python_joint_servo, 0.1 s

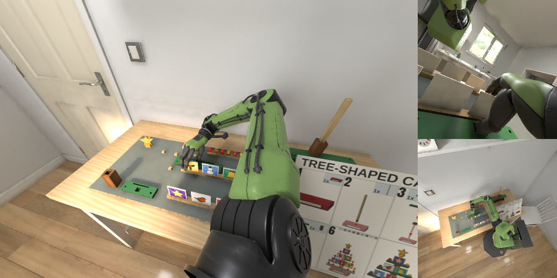R joints -40 101 81 83 57, 355 -380 50, 1 57 -82, 15 82 56, 61, tips 18 9 124, 24 85 126, 6 85 126, -10 40 66. Torso joints 525. Base. Head -60 39. Camera 92 -75 511, 39 -68 -63, -87 -49 0
arm.servo_j([-0.705, 1.764, 1.408, 1.450, 0.993])
arm.gripper.move(0.061)
arm.move_thumb(0.018, 0.009, 0.124)
arm.move_index(0.024, 0.085, 0.126)
arm.move_middle(0.006, 0.085, 0.126)
arm.move_ring(-0.010, 0.040, 0.066)
torso.move(0.525)
base.move(0.000, 0.000, 0.000)
head.move(-1.053, 0.677)

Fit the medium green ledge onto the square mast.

arm.servo_j([-0.688, 1.777, 1.439, 1.379, 1.002])
arm.gripper.move(0.063)
arm.move_thumb(0.015, 0.007, 0.124)
head.move(-1.051, 0.677)
